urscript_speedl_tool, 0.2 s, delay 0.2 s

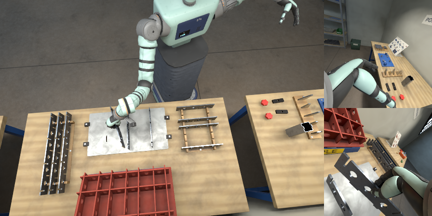R -239 915 251, 1 100 0, -94 1 -33, 1, tips 13 32 104, 18 44 106, 4 46 105. L 605 651 686, 3 55 -83, -95 -24 -19, 81, tips 13 10 103, 18 -89 104, 3 -89 105. Base. Camera 1069, 0 93 36, 100 0 0

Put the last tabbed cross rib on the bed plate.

speedl(in_tool([-0.031, 0.158, 0.118, -0.01, 0.01, 0.40]), a=5) # right
rq_move(255) # right
set_thumb([0.000, 0.000, 0.000]) # right
set_index([0.000, 0.000, 0.000]) # right
set_middle([0.000, 0.000, 0.000]) # right
speedl(in_tool([0.000, 0.002, 0.000, 0.00, 0.00, 0.00]), a=5) # left
rq_move(0) # left
set_thumb([0.000, 0.000, 0.000]) # left
set_index([0.000, 0.000, 0.000]) # left
set_middle([0.000, 0.000, 0.000]) # left
set_base([0.000, 0.000, 0.00])
